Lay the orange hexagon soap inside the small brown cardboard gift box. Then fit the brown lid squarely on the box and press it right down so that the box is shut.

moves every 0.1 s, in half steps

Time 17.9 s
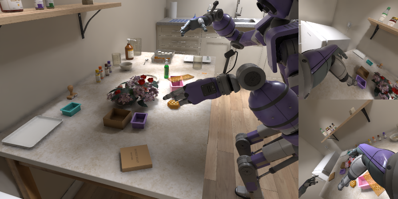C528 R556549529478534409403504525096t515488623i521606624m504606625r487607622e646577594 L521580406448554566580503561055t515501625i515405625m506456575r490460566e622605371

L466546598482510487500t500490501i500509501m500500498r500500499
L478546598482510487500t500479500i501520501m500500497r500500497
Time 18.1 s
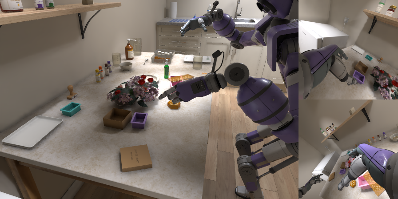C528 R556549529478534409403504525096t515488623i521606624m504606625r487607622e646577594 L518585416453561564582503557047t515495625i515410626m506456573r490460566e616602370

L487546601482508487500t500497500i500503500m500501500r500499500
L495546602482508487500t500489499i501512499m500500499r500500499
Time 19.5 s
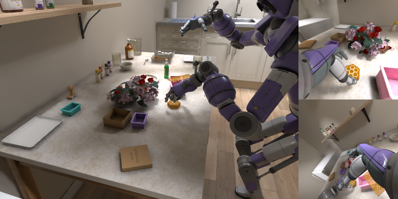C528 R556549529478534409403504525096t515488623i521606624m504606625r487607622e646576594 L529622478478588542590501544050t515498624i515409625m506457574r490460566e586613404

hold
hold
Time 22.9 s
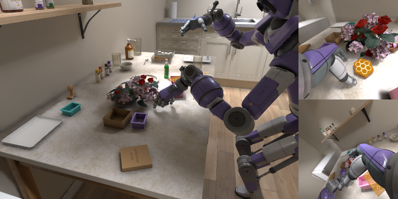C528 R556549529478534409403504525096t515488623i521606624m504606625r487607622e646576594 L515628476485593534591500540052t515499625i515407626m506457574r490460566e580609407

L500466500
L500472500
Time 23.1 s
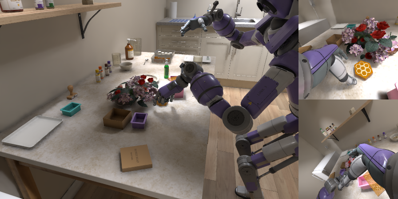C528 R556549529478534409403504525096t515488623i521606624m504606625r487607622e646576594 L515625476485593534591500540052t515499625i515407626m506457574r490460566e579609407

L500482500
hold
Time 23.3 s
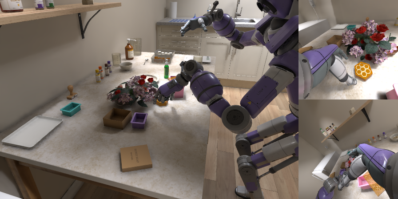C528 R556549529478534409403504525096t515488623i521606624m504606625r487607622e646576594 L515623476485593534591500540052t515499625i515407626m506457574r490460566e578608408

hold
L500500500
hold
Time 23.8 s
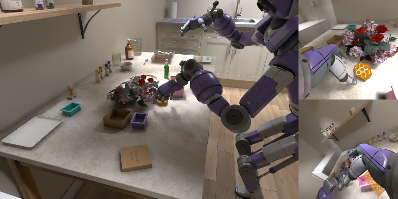C528 R556549529478534409403504525096t515488623i521606624m504606625r487607622e646576594 L514623477484593534591500542052t515499625i515406626m506457574r490460566e578608409

L499498536500480500500t500499500i500500499m500499500r500500501
L498502543500472500500t500499500i500502500m500500501r500500501
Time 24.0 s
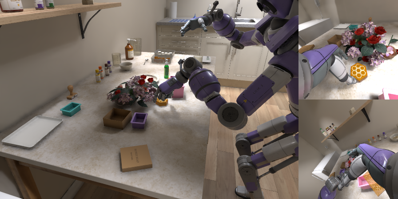C528 R556549529478534409403504525096t515488623i521606624m504606625r487607622e646576594 L514622481482593533587499550049t515497625i515408626m506456574r490460566e577609414

L498508543500472502500t500499500m500500501r500500501
L499516536500478502500t500493500i500506501m500500499r500500498
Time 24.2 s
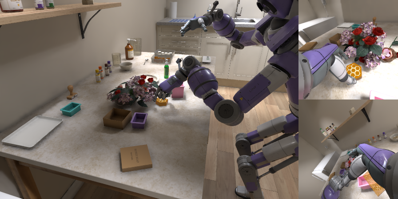C528 R556549529478534409403505525096t515488623i521606624m504606625r487607622e646576594 L514623485478593531581500558049t515496625i515408626m506456575r490460567e576609422

L500524524500486500500t501500500i500499500m500500499r500500499e500502530
L499532510t500496500i500505500m500500499r500500499e503504510
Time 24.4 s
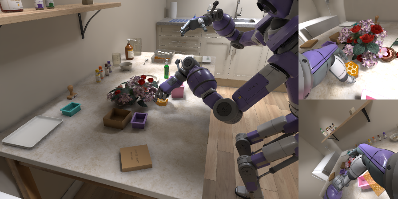C528 R556549529478534409403504525096t515488623i521606624m504606625r487607622e646576594 L514626487477593530579500562046t515494625i515410626m506456574r490460565e576610426

L498528502500498500500t501491500i501510500m500500497r500500497
L500518500t501486500i501514500
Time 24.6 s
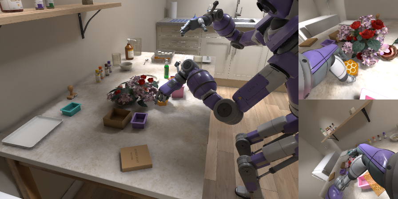C528 R556549529478534409403504525096t515488623i521606624m504606625r487607622e646577594 L514629487477593530578500562037t515489625i516417626m506456572r490460564e577611426

Lt500505499i500496499m500500501r500500501
Lt499510499i499492499r500500503
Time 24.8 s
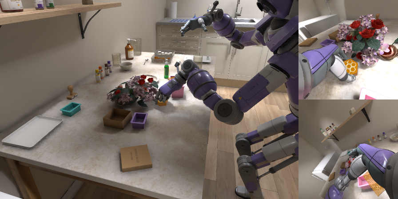C528 R556549529478534409403504525096t515488623i521606624m504606625r487607622e646577594 L514629487477593530578500562040t515490625i515415626m506456573r490460564e577611426

Lt500498499i500503499
Lt500487500i500513500m500500498r500499498
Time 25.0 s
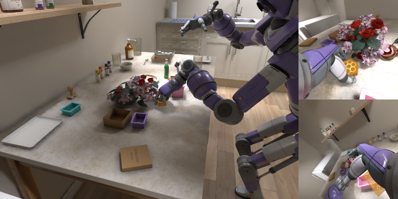C528 R556549529478534409403504525096t515488623i521606624m504606625r487607622e646577594 L514629487477593530578500562040t515491624i515415625m506456574r490460566e577611425

Lt501481499i501518499m500500497r500500497
Lt500499500i500501500m500500501r500500501
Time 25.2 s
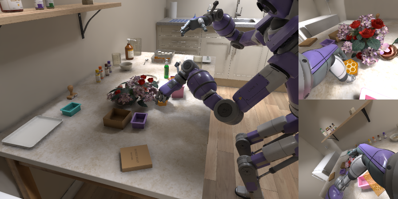C528 R556549529478534409403504525096t515488623i521606624m504606625r487607622e646577594 L514629487477593530578500562036t515488624i515418626m506456573r490460565e577611425

Lt500495500i500506500m500500501r500500501
Lt501489499i501512499m500500498r500499499
Lt501485498i501515498r500500497
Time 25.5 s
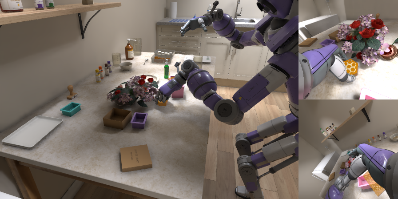C528 R556549529478534409403504525096t515488623i521606624m504606625r487607622e646577594 L514629487477593530578500562035t515488624i515419626m506456571r490459564e577611425

Lm500500497r500500497
Lt500484498i501515498m500500497r500500497
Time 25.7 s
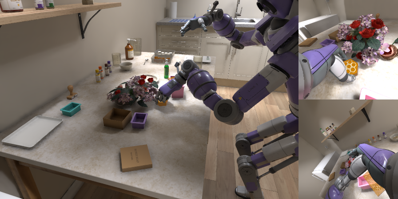C528 R556549529478534409403505525096t515488623i521606624m504606625r487607622e646577594 L514629487477593530578500562035t515488624i515419625m506456570r490459562e577611425

Lm500500497r500500497
Lm500500497
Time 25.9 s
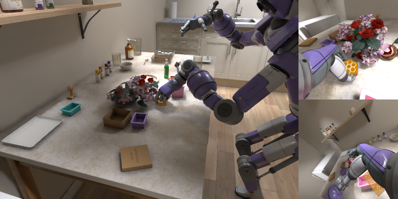C528 R556549529478534409403504525096t515488623i521606624m504606625r487607622e646577594 L514629487477593530578500562035t515488624i515419625m506456567r490459560e577611425

Lm500500497r500499497
hold
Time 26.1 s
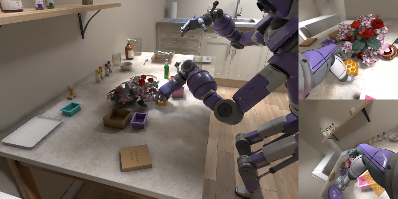C528 R556549529478534409403504525096t515488623i521606624m504606625r487607622e646577594 L514629487477593530578500562035t515488624i515419625m506456566r490459558e577611425

L499486496t501484498m500500497r500499498
L497460490
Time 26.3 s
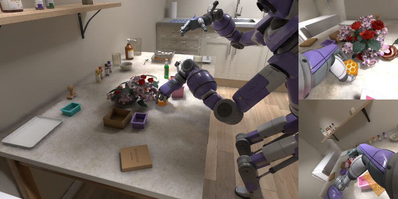C528 R556549529478534409403505525096t515488623i521606624m504606625r487607622e646577594 L514627487477593530578500562035t515488624i515419625m506456564r490458557e577611425

L491432479m500499498r500499498
L483416464500502500500e469468482
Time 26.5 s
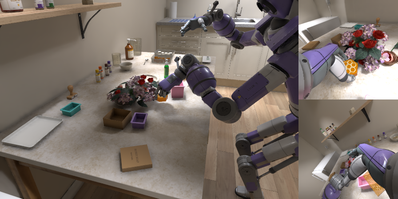C528 R556549529478534409403504525096t515488623i521606624m504606625r487607622e646577594 L512619484477593530579500562035t515488624i515419625m506456563r490458556e575609425

L474412449500506500500e465462469
L465416439500508500500
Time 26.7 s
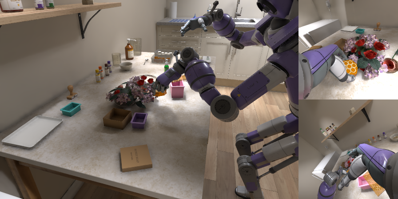C528 R556549529478534409403504525096t515488623i521606624m504606625r487607622e646576594 L510610479478593530580500560035t514488624i515419625m506455563r490457556e571605422

L455428430500510500500
L446440423500510500500
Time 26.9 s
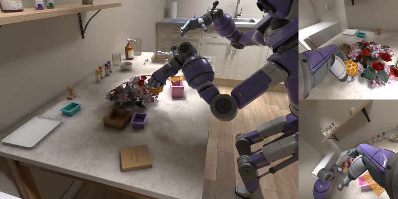C528 R556549529478534409403504525096t515488623i521606624m504606625r487607622e646577594 L505603471479593531582500557035t514488624i515419625m506455563r490457555e569601417

L440454422500510500500
L431464419500510500500e486464447
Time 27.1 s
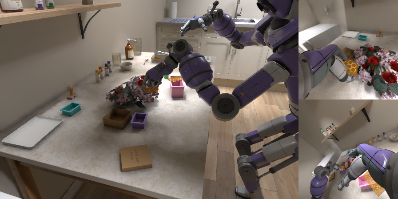C528 R556549529478534409403504525096t515488623i521606624m504606625r487607622e646577594 L498598462480593532584500554035t514488624i515419625m506455563r490457555e567598412

L424476424500510500500e489464453
L419490429500510502500
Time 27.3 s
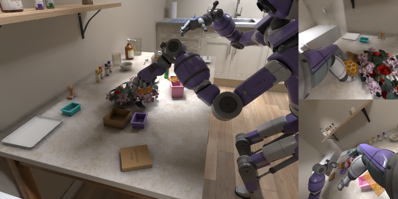C528 R556549529478534409403504525096t515488623i521606624m504606625r487607622e646577594 L490596454482593533586499550035t514488624i515419625m506455563r490457555e566594407

L412504438500510502500
L408522453500510500500
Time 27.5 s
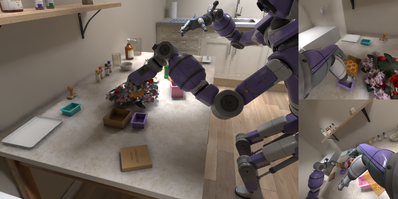C528 R556549529478534409403504525096t515488623i521606624m504606625r487607622e646576594 L480597448483593533588499547035t514488624i515419625m506455563r490457555e565591405

L406540469498508502500
L415560488498506502500
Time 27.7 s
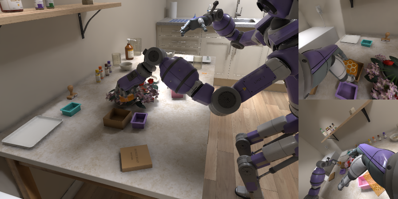C528 R556549529478534409403504525096t515488623i521606624m504606625r487607622e646576594 L471602445484593534590500544035t514488624i515419625m506455563r490457555e563588406

L436568501500504502500
L459564508
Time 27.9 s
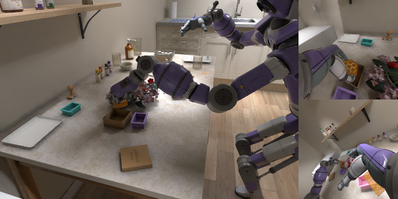C528 R556549529478534409403505525096t515488623i521606624m504606625r487607622e646576594 L464609445484593534590499543035t514488624i515419625m506455563r490457555e561587410

L477552507
L489536506
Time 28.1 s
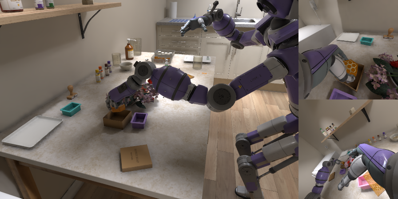C528 R556549529478534409403504525096t515488623i521606624m504606625r487607622e646576594 L462614445484593534590500543035t514488624i515419625m506455563r490457555e561588412

L495518505
L498508502
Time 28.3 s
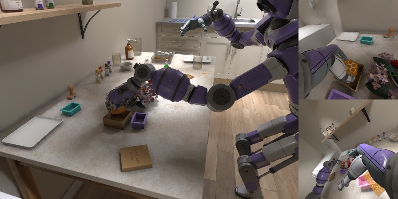C528 R556549529478534409403504525096t515488623i521606624m504606625r487607622e646576594 L462615446484593534590500543035t514488624i515419625m506455563r490457555e561588413

hold
hold
hold
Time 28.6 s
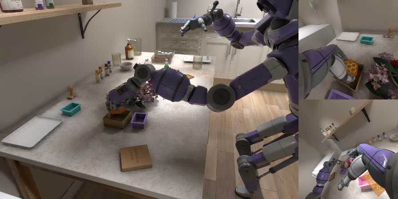C528 R556549529478534409403504525096t515488623i521606624m504606625r487607622e646576594 L462616446483593534590500543035t514488624i515419625m506455563r490457555e561589413

L500516500
L500532500498502498500
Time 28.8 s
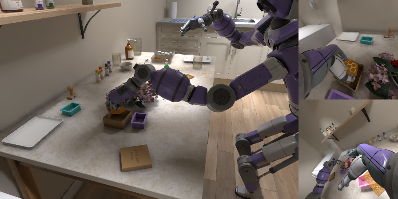C528 R556549529478534409403504525096t515488623i521606624m504606625r487607622e646576594 L462617446483593534590500543035t514488624i515419625m506455563r490457555e561589413

L502542502
L500542500500500500500
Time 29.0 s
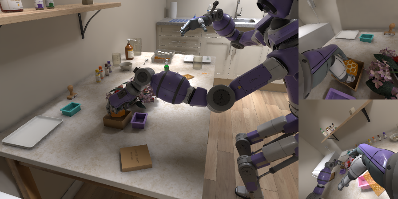C528 R556549529478534409403505525096t515488623i521606624m504606625r487607622e646576594 L462621446484593533591500542035t514488624i515419625m506455563r490457555e562590414

L500540500
L500530500
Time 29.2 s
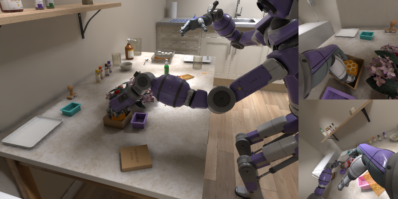C528 R556549529478534409403505525096t515488623i521606624m504606625r487607622e646576594 L462625446484593534591500543035t514488624i515419625m506455563r490457555e563591414

L502520502
hold
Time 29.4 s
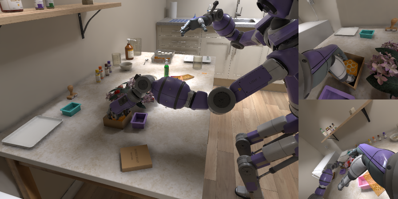C528 R556549529478534409403504525096t515488623i521606624m504606625r487607622e646576594 L462628446484593534590500543035t515488624i515419625m506455563r490457555e563592414

hold
hold
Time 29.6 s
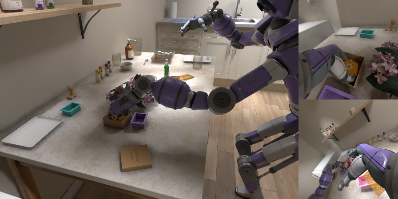C528 R556549529478534409403504525096t515488623i521606624m504606625r487607622e646576594 L462628446484593534590500543035t515488624i515419625m506455563r490457555e563592414

L500502500t501492500i501508500
L500504500t499500500i500501500
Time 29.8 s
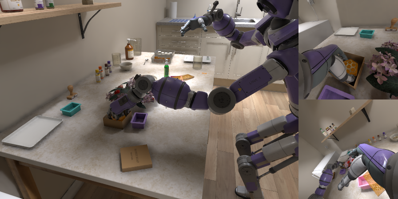C528 R556549529478534409403504525096t515488623i521606624m504606625r487607622e646576594 L462628446484593534590500543036t515488624i515419625m506455563r490457555e563592414

Lt500501500i500499500
Lt500501500i500499500
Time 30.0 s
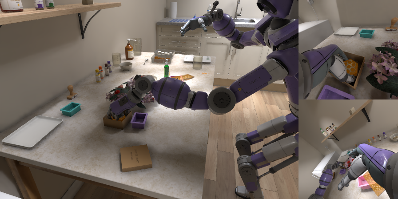C528 R556549529478534409403504525096t515488623i521606624m504606625r487607622e646576594 L462628446484593534590500543038t515489624i515417625m506455563r490457555e563592414

Lt500502500i500498500
L500498500t500503500i500497500
L500484500t500503500
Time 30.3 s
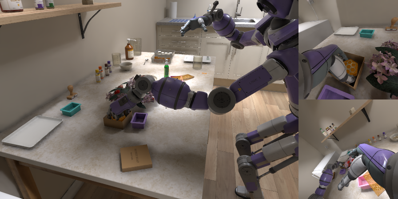C528 R556549529478534409403505525096t515488623i521606624m504606625r487607622e646576594 L462628446484593534590500543041t515491624i515415625m506455563r490457555e563592415

L500466500t500503500
L500450498t500501500m500501503r500501503e490482489
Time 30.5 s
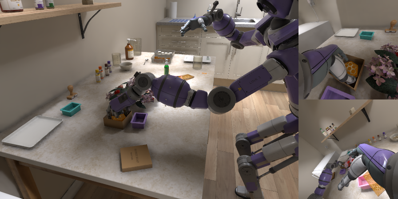C528 R556549529478534409403504525096t515488623i521606624m504606625r487607622e646576594 L462624446484593534590500543043t515493624i515414625m506455563r490457556e563592414

L500444500m500501507r500501505e488478490
L500442500t500499500m500502507r500501505
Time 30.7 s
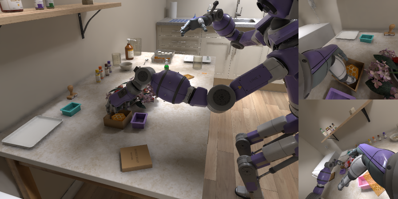C528 R556549529478534409403504525096t515488623i521606624m504606625r487607622e646577594 L462617446484593534590500543042t515493624i515414625m506456567r490458559e562589413

L500446500m500500506r500501506
L500466500m500500505r500501505
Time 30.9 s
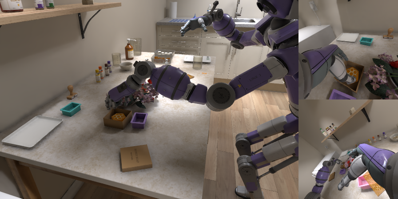C528 R556549529478534409403504525096t515488623i521606624m504606625r487607622e646576594 L462612446484593534590500543041t515492624i515414625m506457571r490459563e561587412

Lr500501504
hold
Lr500500501
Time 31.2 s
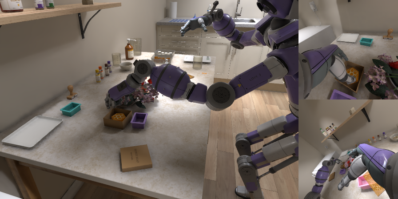C528 R556549529478534409403504525096t515488623i521606624m504606625r487607622e646577594 L462612446484593534590500543041t515492624i515414625m506457574r490460565e560587412

Lm500500501r500500501
Lt500505500i501493499m500499505r500500502
Lt500520498i502478494m498488524r499499516
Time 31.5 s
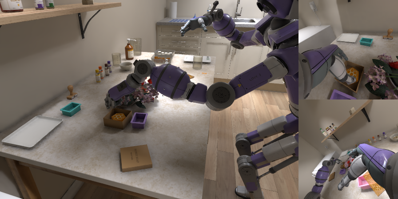C528 R556549529478534409403504525096t515488623i521606624m504606625r487607622e646577594 L462612446484593534590500543046t515495624i515410625m506456577r490460567e560587412

Lt499533492i504466488m497454540r497475542
Lt501534486i505468486m498423530r496438546
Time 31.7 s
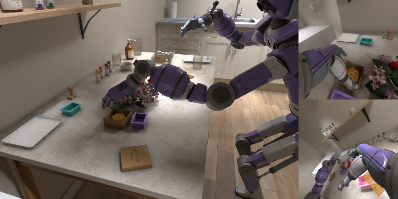C528 R556549529478534409403504525096t515488623i521606624m504606625r487607622e646577594 L462612446484593534590500543093t515517621i517387617m503431610r488450598e560587412

Lt498525485i505477487m500426508r498413520
Lt499513490i503488492
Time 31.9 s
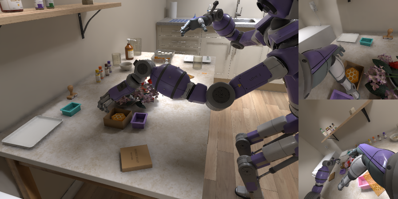C528 R556549529478534409403504525096t515488623i521606624m504606625r487607622e646576594 L462612446484593534590500543096t514533611i521373609m504378612r486388614e560587412

Lt500505494
Lt501502497r501491494
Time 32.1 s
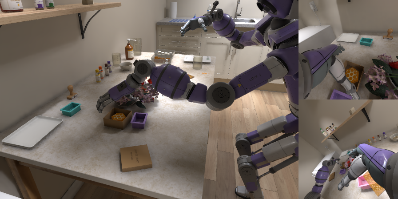C528 R556549529478534409403504525096t515488623i521606624m504606625r487607622e646576594 L462612446484593534590500543096t514536607i521370607m504370608r487371606e560587412

L500498498t501500499i500501501m500500501r501498499
L506490487505494505500
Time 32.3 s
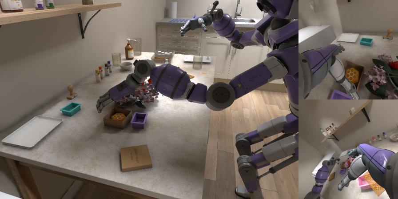C528 R556549529478534409403505525096t515488623i521606624m504606625r487607622e646577594 L462611446484593534590500543096t515536607i521371608m504370609r488370605e560587412

L512482472510488511500t500498502i500503502m500502502r500503502
L520482459516482516500t500498502i500502501m500501500
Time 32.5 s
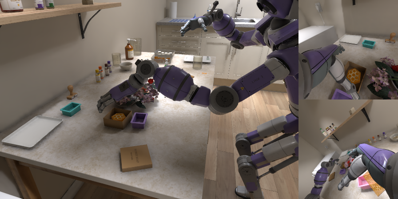C528 R556549529478534409403504525096t515488623i521606624m504606625r487607622e646577594 L464609442477590537588503548096t515535608i521372609m504371610r488372606e562589409

L525484454519478517500t500495504i500503502m500502501r500504503
L529488451519476519500t500497503i500503503m500503503
